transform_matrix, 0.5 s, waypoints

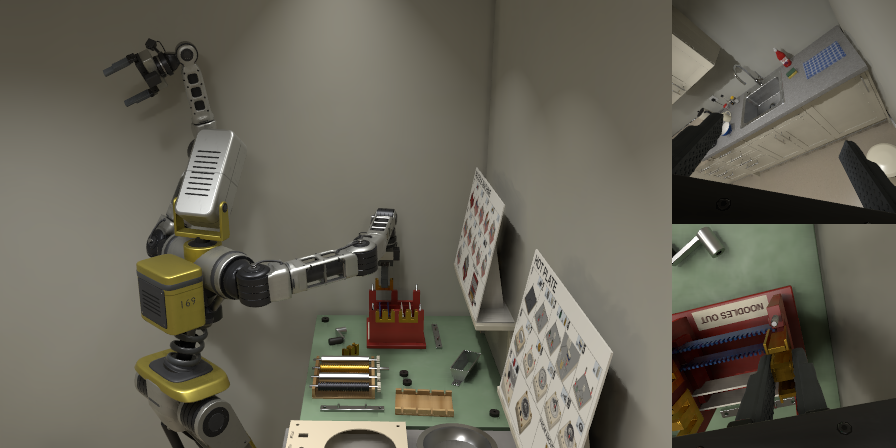R 580 -170 1006, -1 1 -100, 72 70 0, 17. L -21 277 1624, -78 47 -42, 59 31 -75, 110. Base. Camera -906 -1544 1806, 65 70 -29, 73 -68 -1
right matrix: -0.698 0.716 -0.006 0.580 0.716 0.698 0.008 -0.170 0.010 0.001 -1.000 1.006; gripper: 0.017
left matrix: 0.217 0.587 -0.780 -0.021 0.828 0.312 0.465 0.277 0.516 -0.747 -0.418 1.624; gripper: 0.110
base: 0.000 0.000 0.000

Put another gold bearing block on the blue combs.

right matrix: -0.698 0.716 -0.005 0.580 0.716 0.698 0.007 -0.170 0.009 0.001 -1.000 0.994; gripper: 0.000
